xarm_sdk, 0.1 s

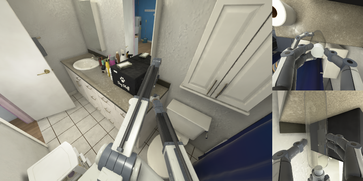R 661 386 124, 69 63 -36, -67 74 0, 48, tips 0 -34 145, 12 30 146, -12 32 146. L 673 395 228, 0 0 -100, 100 8 0, 23, tips 0 22 145, 12 -17 146, -12 -18 147. Camera 25 56 790, 57 49 -66, 65 -76 0
right.set_servo_cartesian([661.2, 385.9, 124.3, -179.8, 69.2, -137.6])
right.set_gripper_position(327)
right.move_thumb(0.0, -34.3, 144.9)
right.move_index(11.5, 30.2, 146.2)
right.move_middle(-11.5, 32.3, 146.4)
left.set_servo_cartesian([672.8, 395.3, 228.3, -179.9, 0.1, 94.8])
left.set_gripper_position(154)
left.move_thumb(0.0, 22.2, 145.0)
left.move_index(11.5, -17.3, 146.1)
left.move_middle(-11.5, -18.1, 146.5)

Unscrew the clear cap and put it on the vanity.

right.set_servo_cartesian([661.4, 385.7, 123.2, -179.4, 69.0, -137.3])
right.set_gripper_position(228)
right.move_thumb(0.0, -10.1, 138.1)
right.move_index(11.5, 13.3, 141.6)
right.move_middle(-11.5, 11.5, 141.4)
left.set_servo_cartesian([672.3, 394.9, 231.6, -179.9, 0.1, 94.7])
left.set_gripper_position(54)
left.move_thumb(0.0, -0.6, 135.6)
left.move_index(11.5, -0.7, 139.6)
left.move_middle(-11.5, 0.6, 139.6)
